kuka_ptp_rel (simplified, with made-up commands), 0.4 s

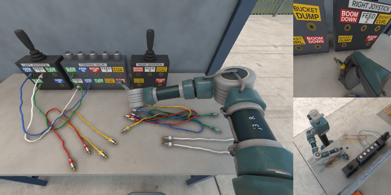R joints 90 19 -111 101 -141 69 -39, 586 77 11, 21 42 -88, 86 -51 -4, 0, tips 18 41 103, 20 51 105, 7 44 70, -10 40 62, -21 40 56. Torso joints 661. Base. Head 0 47. Camera 134 -2 522, 68 0 -73, 0 -100 0

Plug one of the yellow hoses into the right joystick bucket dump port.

PTP_REL {A1 0.01, A2 -1.69, A3 4.33, A4 -2.54, A5 7.81, A6 9.12, A7 7.60}
GRIP(0.3)
SET_thumb({thumb_x -1.7, thumb_y -6.7, thumb_z 7.2})
SET_index({index_x -2.2, index_y 5.4, index_z 7.3})
SET_middle({middle_x 0.1, middle_y 0.4, middle_z -2.7})
SET_ring({ring_x 0.1, ring_y 0.5, ring_z -2.8})
SET_little({little_x -0.4, little_y 0.5, little_z -2.5})
